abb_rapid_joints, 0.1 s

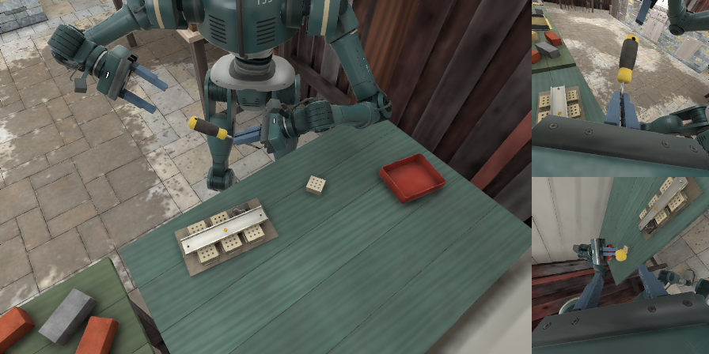R joints 30 62 -8 125 115 -74 -138, 377 -174 316, 17 84 -52, 19 -55 -82, 62. L joints 31 33 -30 116 -89 69 -39, 398 19 214, 1 -91 -42, -100 -1 0, 4. Torso joints 425. Base. Camera 964 131 837, -59 -5 -81, -8 100 0
T_ROB_R: MoveAbsJ [30.3,62.2,-8.3,124.7,114.6,-73.6,-138.4], vmax, fine, tool0;
T_ROB_R: g_MoveTo 62.2;
T_ROB_L: MoveAbsJ [31.0,32.8,-30.5,116.5,-88.5,69.1,-39.0], vmax, fine, tool0;
T_ROB_L: g_MoveTo 4.4;
Set_torso [424.9];
Set_base [0.0,0.0,0.0];

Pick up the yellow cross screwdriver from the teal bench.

T_ROB_R: MoveAbsJ [32.9,55.5,-14.2,120.0,115.9,-76.0,-141.2], vmax, fine, tool0;
T_ROB_L: MoveAbsJ [30.8,32.2,-30.6,117.6,-87.3,69.2,-39.3], vmax, fine, tool0;
T_ROB_L: g_MoveTo 0.3;
Set_base [-0.2,-0.1,0.0];
